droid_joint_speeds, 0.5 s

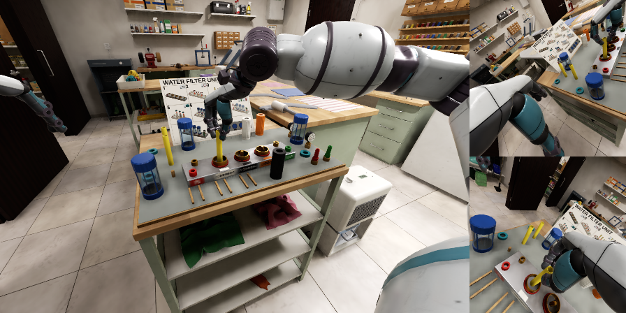R joints -2 104 52 123 80 -67 47, 667 -367 158, 3 2 -100, 100 1 3, 8, tips 22 44 153, 34 73 154, 9 72 154. L joints 114 29 -43 95 75 -94 7, 796 48 226, 0 -1 -100, -65 76 -1, 119, tips 21 14 152, 30 -130 154, 6 -130 154. Torso joints 281. Camera 245 -60 392, 64 -56 -52, -66 -75 0

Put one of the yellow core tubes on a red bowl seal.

[0.00, 0.00, -0.01, 0.00, -0.01, 0.01, 0.00, 1.00, -0.001, -0.013, 0.004, 0.002, 0.007, 0.002, 0.000, 0.005, 0.001, 0.00, 0.00, 0.00, 0.00, 0.00, 0.00, 0.00, 0.00, 0.000, 0.000, 0.000, 0.000, 0.000, 0.000, 0.000, 0.000, 0.000, 0.000]
